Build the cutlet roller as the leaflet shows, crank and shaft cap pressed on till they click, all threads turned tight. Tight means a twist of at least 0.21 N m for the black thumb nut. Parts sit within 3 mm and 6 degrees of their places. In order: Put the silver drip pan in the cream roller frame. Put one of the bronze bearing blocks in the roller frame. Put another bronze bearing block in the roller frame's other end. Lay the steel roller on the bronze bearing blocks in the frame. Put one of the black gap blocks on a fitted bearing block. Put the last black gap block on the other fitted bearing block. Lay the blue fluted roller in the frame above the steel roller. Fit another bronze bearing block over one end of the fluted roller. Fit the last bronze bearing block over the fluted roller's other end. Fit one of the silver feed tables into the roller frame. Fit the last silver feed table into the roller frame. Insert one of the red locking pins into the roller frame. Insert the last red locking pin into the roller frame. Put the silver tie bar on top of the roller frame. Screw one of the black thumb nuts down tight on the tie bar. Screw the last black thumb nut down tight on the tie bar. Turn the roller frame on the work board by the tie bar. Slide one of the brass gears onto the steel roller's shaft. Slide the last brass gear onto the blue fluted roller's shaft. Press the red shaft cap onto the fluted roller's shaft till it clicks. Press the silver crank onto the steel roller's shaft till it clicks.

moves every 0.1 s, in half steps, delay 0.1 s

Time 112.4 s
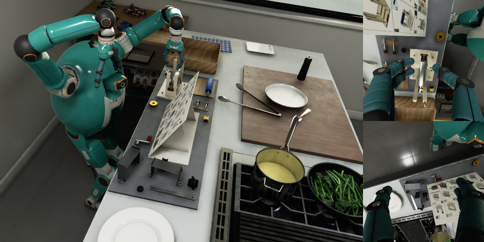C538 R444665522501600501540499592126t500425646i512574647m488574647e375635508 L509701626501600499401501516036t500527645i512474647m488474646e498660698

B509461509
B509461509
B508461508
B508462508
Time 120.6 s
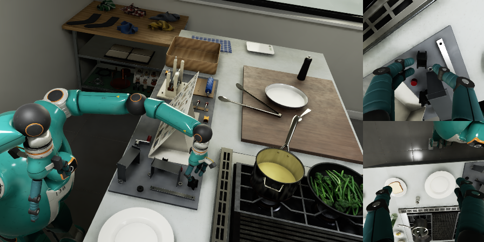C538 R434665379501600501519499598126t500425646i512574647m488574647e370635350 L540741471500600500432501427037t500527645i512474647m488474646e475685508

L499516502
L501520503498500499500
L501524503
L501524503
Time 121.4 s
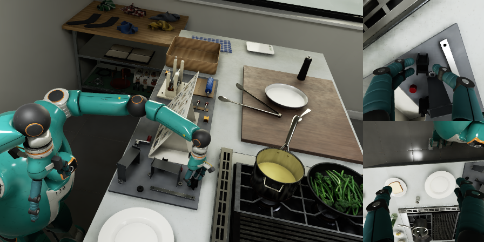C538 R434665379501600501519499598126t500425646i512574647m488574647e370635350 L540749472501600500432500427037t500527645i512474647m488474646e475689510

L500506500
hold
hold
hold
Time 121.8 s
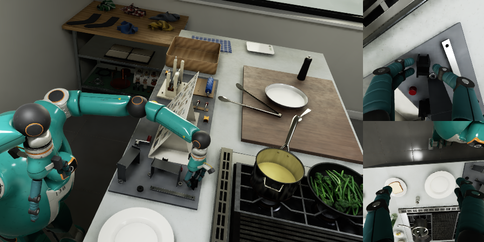C538 R434665379501600501519499598126t500425646i512574647m488574647e370635350 L540751472501600500433500426037t500527645i512474647m488474646e475690510

Lt500496500i500505500m500504500
hold
Lt500496500i500505500m500504500
Lt500496500i500505500m500504500
Lt500496500i500505500m500504500
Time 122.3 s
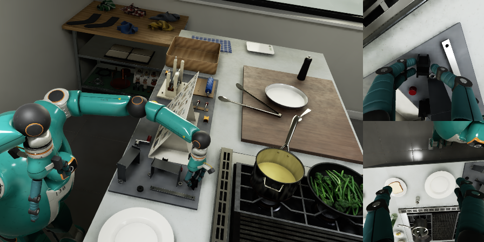C538 R434665379501600501519499598126t500425646i512574647m488574647e370635350 L540751472501600500433500426028t500523645i512479647m488478646e475690510

Lt500496500i500505500m500504500
Lt500498500i500502500m500504500
Lt500498499i500502499m500501500
Lt500491497i500507497m500506498
Lt500485494i500512496m500510496
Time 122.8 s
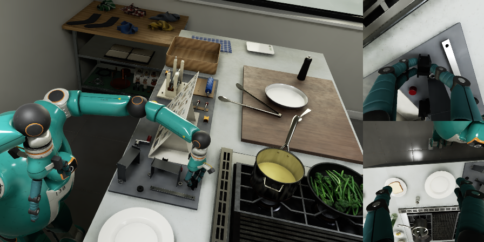C538 R434665379501600501519499598126t500425646i512574647m488574647e370635350 L540751472501600500433500426023t500521645i512481647m488481647e475690510

L500498500t500483493i500513495m500512495
L500492500m500512496
L500480500i500513496
L497468501
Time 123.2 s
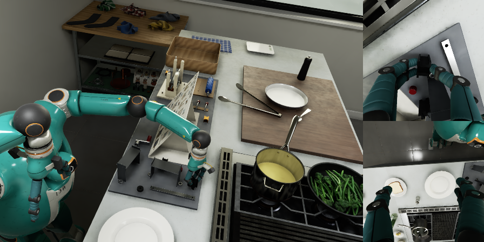C538 R434665379501600501519499598126t500425646i512574647m488574647e370635350 L540750472501600500433500426020t500519645i512482646m488482646e475690510

L493450502
L488428504500498500500
L481410506500496500500
L474400507500492500500
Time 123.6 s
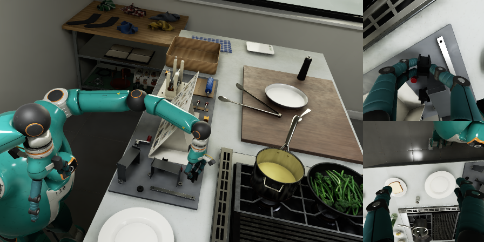C538 R434665379501600501519499598126t500425646i512574647m488574647e370635350 L538737473501600500433500425020t500519645i512482646m488482646e475684512

L462398511500484500500
L448402515500476500500e478434549
L431412519499470502500e472436560
L419422523499464502500e469444567
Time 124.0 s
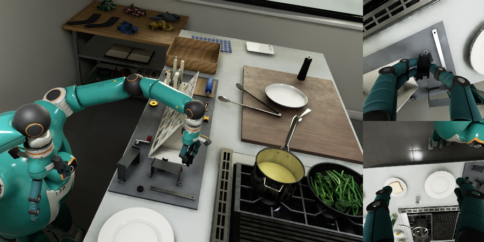C538 R434665379500600501519499598126t500425646i512574647m488574647e370635350 L528716476501600499444500417020t500519645i512482646m488482646e471671520

L410430524501460503500e464450570
L407436526501456503500
L406436525499456502500
L406434525499458502500
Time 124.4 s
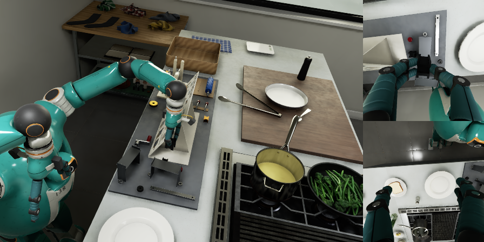C538 R434665379500600501519499598126t500425646i512574647m488574647e370635350 L509701481501600500472500404020t500519645i512482646m488482646e464659535

L410438524501460503500
L421446522501466503500
L441458516501476503500
L460472511501486503500e477482515
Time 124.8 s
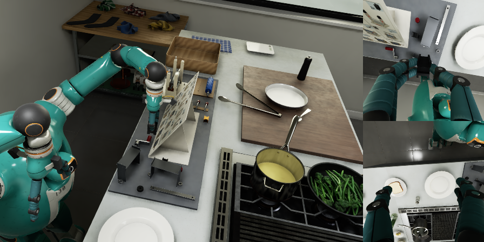C538 R434665379501600501519499598126t500425646i512574647m488574647e370635350 L490688486500600500498500400020t500519645i512482646m488482646e454652546

L477484504499492502500
L491494501
hold
hold
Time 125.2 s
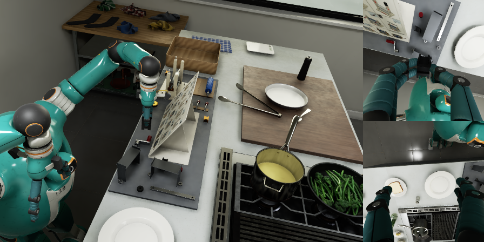C538 R434665379500600501519499598126t500425646i512574647m488574647e370635350 L486686487500600500504500400020t500519645i512482646m488482646e451649549

hold
B500503499
B500507498
B499511497
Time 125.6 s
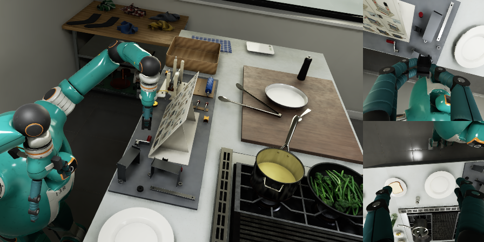C538 R434665379501600501519499598126t500425646i512574647m488574647e370635351 L486686487500600500503500400020t500519645i512482646m488482646e451649549

B499515496
B499519495
B499524494
B499527492
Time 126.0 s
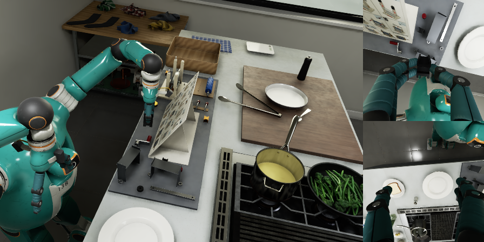C538 R434665385501600501520499598126t500425646i512574647m488574647e370635357 L488686493500600500502500400020t500519645i512482646m488482646e453649554

L500500504 B499530491
B498533491
B498535491
B498536490
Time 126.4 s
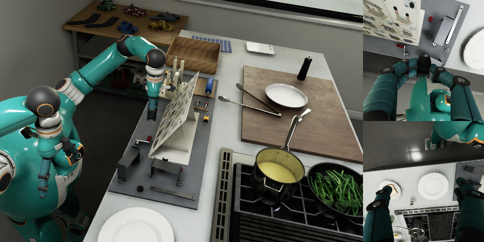C538 R434665397501600501523499597126t500425646i512574647m488574647e369635370 L491686504499600500499500400020t500519645i512482646m488482646e457649565

B499537490
B499538490
B499538489
B498537489
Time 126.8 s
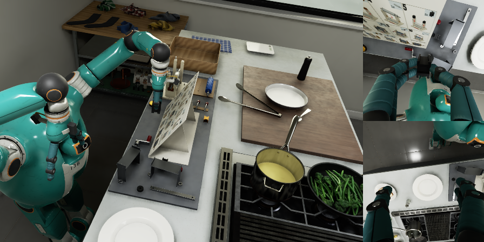C538 R435665412501600501526499597126t500425646i512574647m488574647e369635386 L495686516500600500496500400020t500519645i512482646m488482646e463649578

B498535490
B498534491
B499532491
B499529492
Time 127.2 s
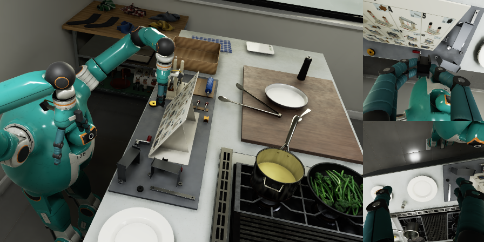C538 R435665425501600501529499596126t500425646i512574647m488574647e369635402 L498685528500600500493500400020t500519645i512482646m488482646e469649591

B499526493
B499523494
B499519495
Lt500485495i500514495 B499514496
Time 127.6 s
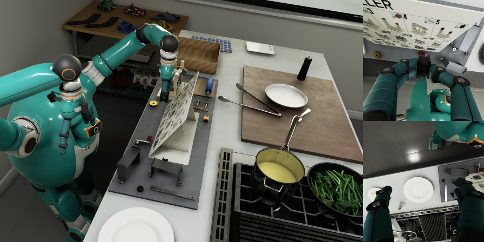C538 R437665435501600501531499595126t500425646i512574647m488574647e370635413 L502686537499600500491500400020t500519645i512482646m488482646e474650601

B499510497
B500506498
hold
B499503499
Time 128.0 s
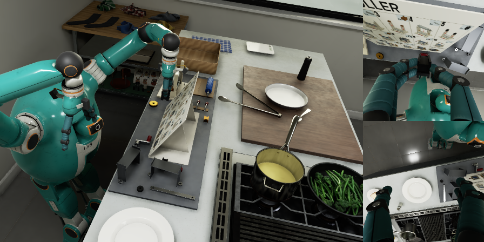C538 R437665438501600501532499595126t500425646i512574647m488574647e370635418 L503686539500600500490500400020t500519645i512483646m488482646e476649604

B498508498
B498513497
B497518495
B496522494
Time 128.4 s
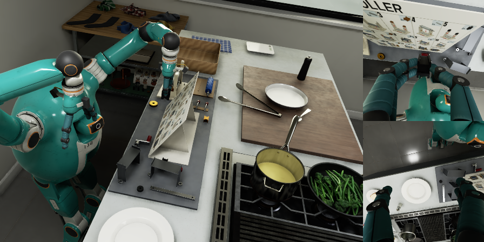C538 R437665441501600501532499595126t500425646i512574647m488574647e370635421 L503685542500600500490500401020t500519645i512483646m488482646e477649607

B495525493
B495528493
B494531492
B494533491
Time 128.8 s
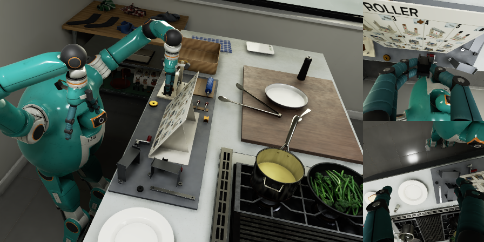C538 R437665452501600501534499594126t500425646i512574647m488574647e369635432 L505685551500600500488500401020t500519645i512483646m488482646e480649616

B494535490
B494537490
B493538490
B493538490
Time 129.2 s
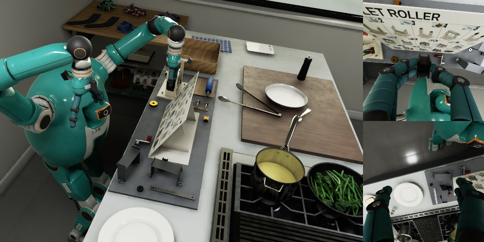C538 R437665466501600501537499593126t500425646i512574647m488574647e369635448 L508686563500600500485500401020t500519645i512483646m488482646e485649628

B493537490
B494536490
B494535491
B494533491
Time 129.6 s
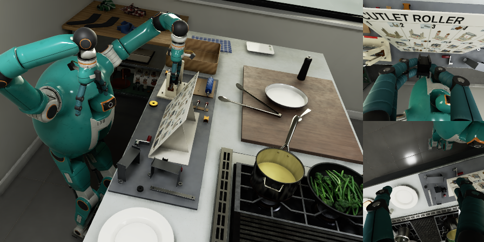C538 R438665481501600501540499592126t500425646i512574647m488574647e369635465 L512686576500600500482500402020t500519645i512483646m488482646e490649642

B494531492
B495528492
B496524493
B496520495
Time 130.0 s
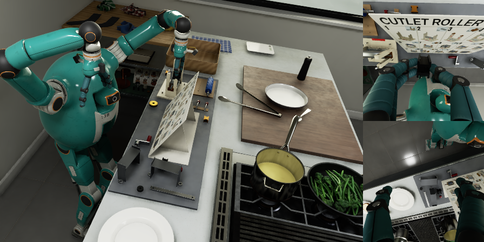C538 R438665494501600500542499591126t500425646i512574647m488574647e369635480 L515686587499600500479500402020t500519645i512483646m488482646e495649653

B497517496
B498513497
B499508498
hold
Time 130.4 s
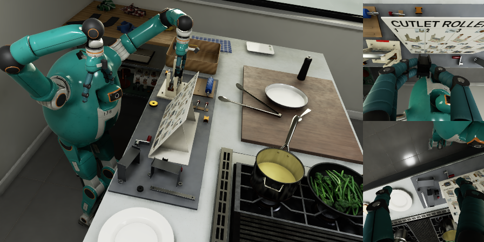C538 R439665500501600500543499590126t500425646i512574647m488574647e370635488 L517686592499600500478500402020t500519645i512483646m488482646e498649659

hold
hold
hold
hold
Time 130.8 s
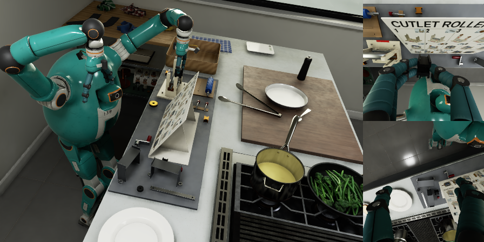C538 R439665499501600501543499590126t500425646i512574647m488574647e370635488 L517686591499600500478500402020t500519645i512483646m488482646e499650660

L501504515
L502508530
L502516552
L503522573
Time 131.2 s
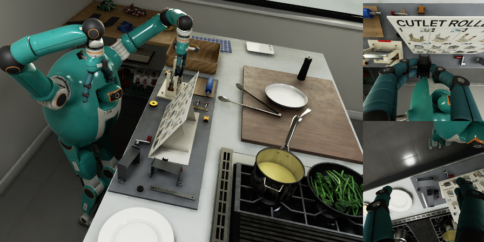C538 R439665499501600501543499590126t500425646i512574647m488574647e370635488 L517687596500600500478500402020t500519645i512483646m488482646e498650663

L503528595
L504532610
L505532615
L503530612
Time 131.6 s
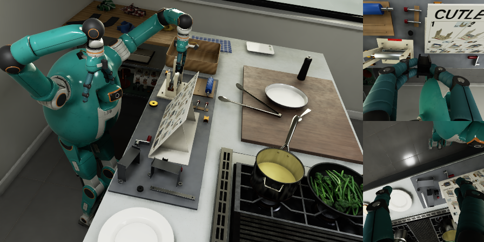C538 R439665500501600501543499590126t500425646i512574647m488574647e370635488 L518693617500600500478499402020t500519645i512483646m488482646e493657680

L503526614
L505520615
L506512617
L503508612
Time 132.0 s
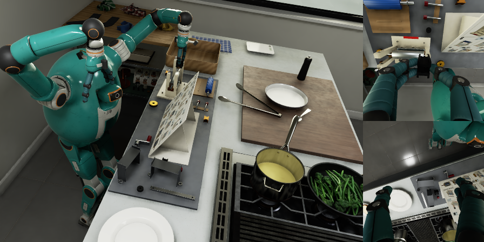C538 R439665500501600501543499590126t500425646i512574647m488574647e370635488 L519699642500600499478499402020t500519645i512483646m488482646e482665698

L503504591
L502502569
L504502559503500499500
L502502558
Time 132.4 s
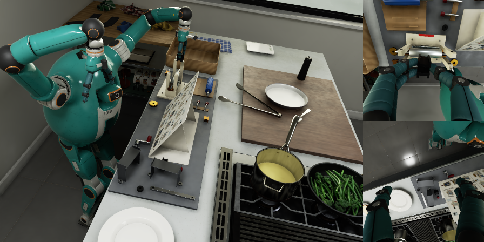C538 R439665500501600501543499590126t500425646i512574647m488574647e370635488 L520700661500600499478499402020t500519645i512483646m488482646e471670707

L503504567
L502508571e472518517
L501508554e480518514
L502506530
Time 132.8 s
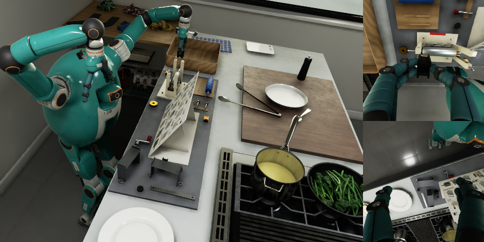C538 R439665500501600501543499590126t500425646i512574647m488574647e370635488 L520701675500600500478500402020t500519645i512483646m488482646e464673711

L501504515
hold
hold
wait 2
L502500501
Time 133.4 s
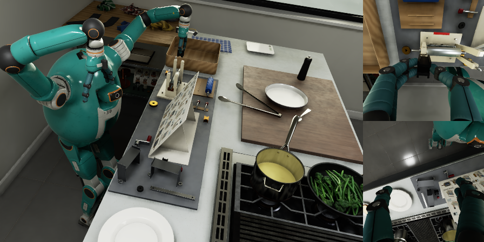C538 R439665500501600501543499590126t500425646i512574647m488574647e370635488 L520702678500600500478500402020t500519645i512483646m488482646e463675712

hold
L500500500
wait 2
L497502501
L495508502498498499500
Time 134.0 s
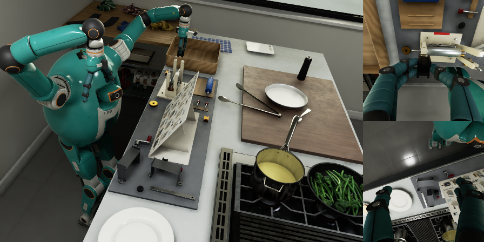C538 R439665500501600501543499590126t500425646i512574647m488574647e370635488 L520702678500600500478500402020t500519645i512483646m488482646e463675712

L495518502498494499500
L495524502498494499500
L496526500
L498526499t500484493
